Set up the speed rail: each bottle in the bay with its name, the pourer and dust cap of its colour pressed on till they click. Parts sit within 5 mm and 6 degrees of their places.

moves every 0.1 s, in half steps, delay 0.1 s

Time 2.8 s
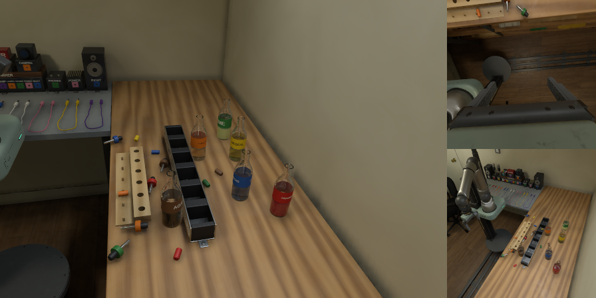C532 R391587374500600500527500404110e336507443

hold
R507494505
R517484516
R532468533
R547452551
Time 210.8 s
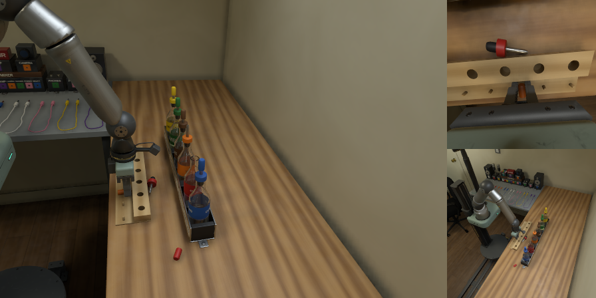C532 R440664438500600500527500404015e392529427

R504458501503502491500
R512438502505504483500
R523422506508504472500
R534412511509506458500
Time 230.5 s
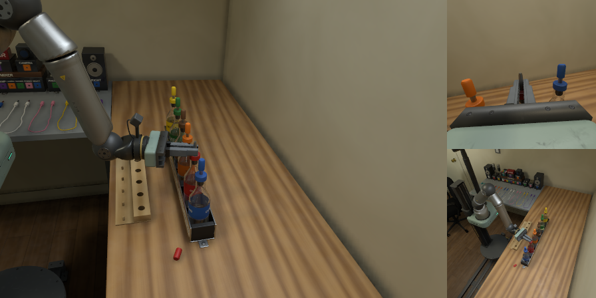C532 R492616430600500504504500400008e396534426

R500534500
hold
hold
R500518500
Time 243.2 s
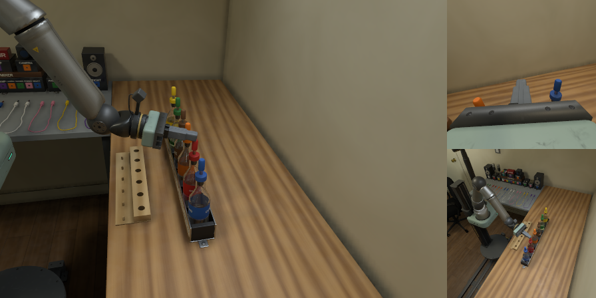C532 R491605430599515505505500400000e382522419

R498532500
R498534500
hold
hold
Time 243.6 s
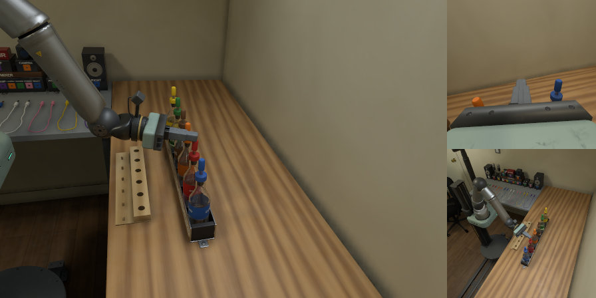C532 R491606430599512505505500400000e384523419

hold
R496522499
R496512499
R498502500
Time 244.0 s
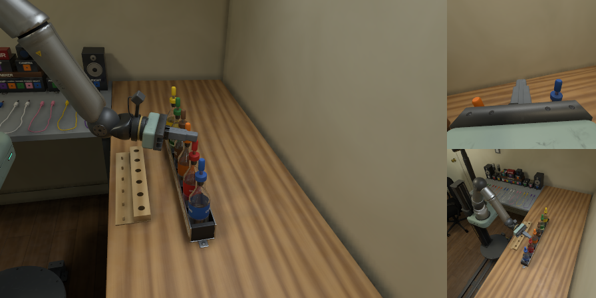C532 R491606430599513505505500400000e383523419

R500492500
R500490500
hold
hold
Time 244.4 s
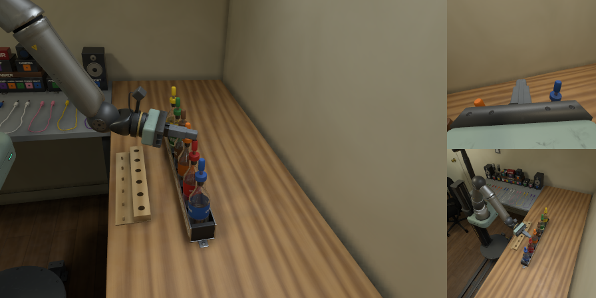C532 R491604430598517505505500400000e380521420

hold
R492498499
R480492499
R463480498
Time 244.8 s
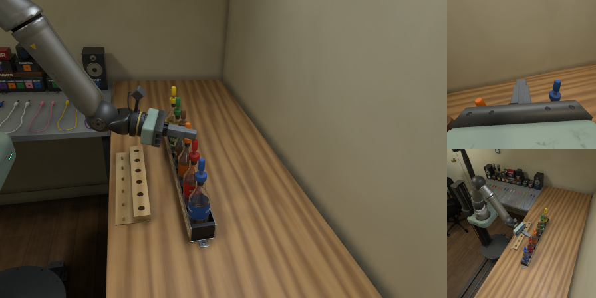C532 R489604430598517505505500400000e380521420

R449468498500500500540
R433454499500500500540
R423444498500500500540
R427444498500500500540
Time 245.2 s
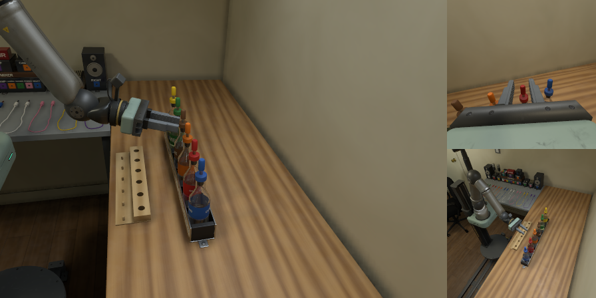C532 R477596429598517505505500400040e368514421

R439452498500500500540
R455466497
R471478499
R490490500
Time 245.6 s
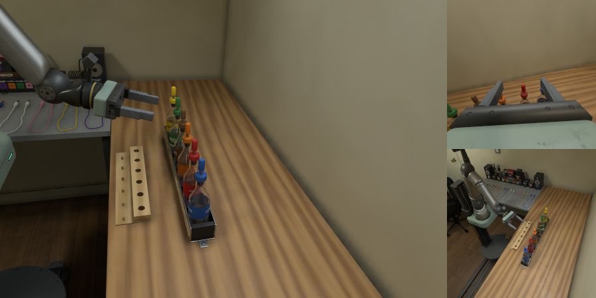C532 R464586429598517505505500400080e349507422

R498498500
R500500500
hold
hold
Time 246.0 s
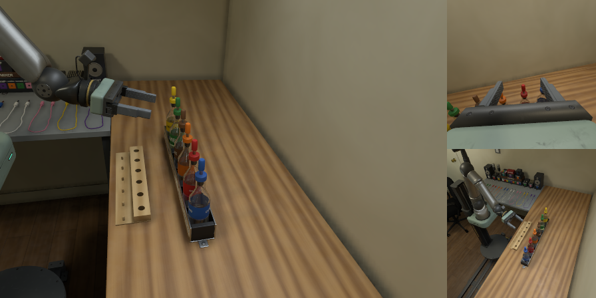C532 R463585429598517505505500400080e346507423

hold
hold
hold
hold
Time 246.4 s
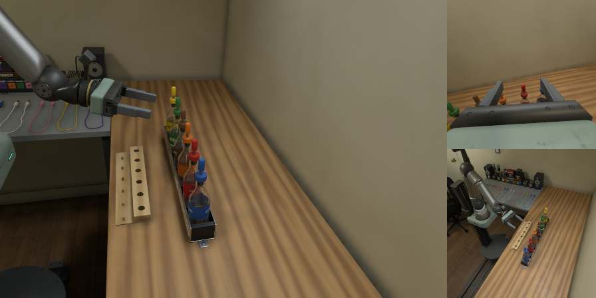C532 R463585429598517505505500400080e346507423

done
